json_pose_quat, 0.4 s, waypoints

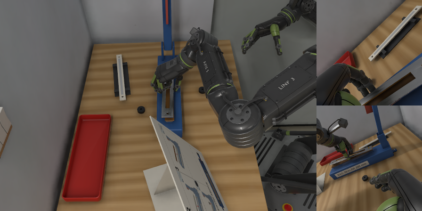R 276 78 132, -34 81 -47, 94 34 -10, 96, tips 15 -12 123, 21 106 124, 4 106 125, -13 107 122, -28 104 102. L 460 383 84, -2 7 -100, -80 -60 -2, 34, tips 15 -21 124, 24 -70 125, 6 -70 125, -10 -40 63, -21 -39 57. Base. Camera 25 915 839, 42 -47 -78, -78 -63 -5
{"right": {"position": [0.276, 0.078, 0.132], "rotation": [0.443, -0.514, -0.688, -0.257], "gripper": 0.096, "thumb": [0.015, -0.012, 0.123], "index": [0.021, 0.106, 0.124], "middle": [0.004, 0.106, 0.125], "ring": [-0.013, 0.107, 0.122], "little": [-0.028, 0.104, 0.102]}, "left": {"position": [0.460, 0.383, 0.084], "rotation": [0.026, -0.894, 0.446, 0.026], "gripper": 0.034, "thumb": [0.015, -0.021, 0.124], "index": [0.024, -0.070, 0.125], "middle": [0.006, -0.070, 0.125], "ring": [-0.010, -0.040, 0.063], "little": [-0.021, -0.039, 0.057]}, "base": [0.000, 0.000, 0.000]}

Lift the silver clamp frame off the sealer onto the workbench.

{"right": {"rotation": [0.443, -0.514, -0.688, -0.258]}, "left": {"position": [0.461, 0.383, 0.088], "rotation": [0.023, -0.894, 0.446, 0.021], "gripper": 0.018, "thumb": [0.016, -0.036, 0.121], "index": [0.023, -0.063, 0.124], "middle": [0.006, -0.063, 0.123], "ring": [-0.010, -0.041, 0.058], "little": [-0.020, -0.040, 0.054]}}
